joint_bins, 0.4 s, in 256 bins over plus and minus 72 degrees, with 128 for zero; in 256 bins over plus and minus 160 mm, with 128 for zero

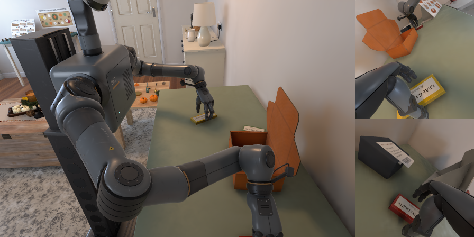R joints 52 60 -69 95 46 -101 133, 589 -360 813, 0 -4 -100, 7 -100 4, 71, tips 17 3 123, 28 90 125, 6 91 124, -13 40 67. L joints -17 61 4 127 84 -64 -32, 414 292 813, -5 -8 -100, -57 82 -3, 78, tips 17 1 124, 28 -94 125, 6 -94 125, -13 -40 66. Torso joints 596. Base. Camera 428 -690 1406, -13 84 -53, 99 11 -6

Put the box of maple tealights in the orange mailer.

127 126 127 125 126 130 129 188 128 128 128 128 128 128 128 128 128 128 128 128 128 127 125 126 126 130 126 213 128 131 128 128 126 128 128 126 128 128 128 129 128 128 128 128
